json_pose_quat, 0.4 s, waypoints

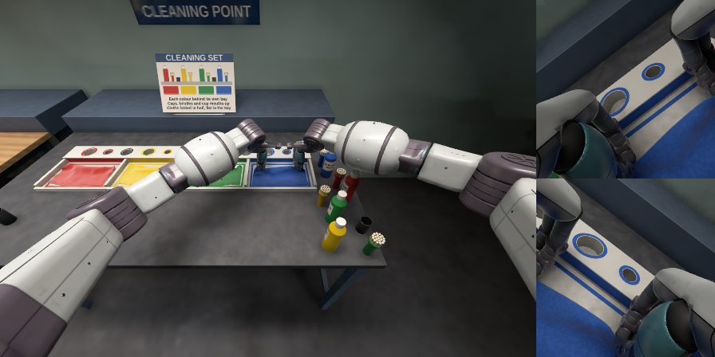R 857 -142 37, -9 -1 -100, 99 10 -9, 0, tips 22 52 152, 30 70 154, 6 68 153. L 858 31 35, -10 1 -100, -99 9 10, 0, tips 21 -53 151, 29 -69 154, 6 -68 153. Base. Head 0 46. Camera 201 0 634, 70 0 -72, 0 -100 0
{"right": {"position": [0.857, -0.142, 0.037], "rotation": [0.031, -0.671, -0.740, 0.034], "gripper": 0.000, "thumb": [0.022, 0.052, 0.152], "index": [0.030, 0.070, 0.154], "middle": [0.006, 0.068, 0.153]}, "left": {"position": [0.858, 0.031, 0.035], "rotation": [0.032, 0.672, -0.739, -0.038], "gripper": 0.000, "thumb": [0.021, -0.053, 0.151], "index": [0.029, -0.069, 0.154], "middle": [0.006, -0.068, 0.153]}, "base": [0.000, 0.000, 0.000], "head": [-0.001, 0.799]}

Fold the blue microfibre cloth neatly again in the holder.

{"right": {"position": [0.864, -0.142, 0.034], "rotation": [0.024, -0.672, -0.739, 0.028], "thumb": [0.023, 0.067, 0.145], "index": [0.030, 0.058, 0.149], "middle": [0.006, 0.065, 0.152]}, "left": {"position": [0.865, 0.030, 0.032], "rotation": [0.028, 0.673, -0.739, -0.029], "thumb": [0.024, -0.066, 0.146], "index": [0.029, -0.057, 0.149], "middle": [0.006, -0.064, 0.151]}, "head": [0.001, 0.799]}
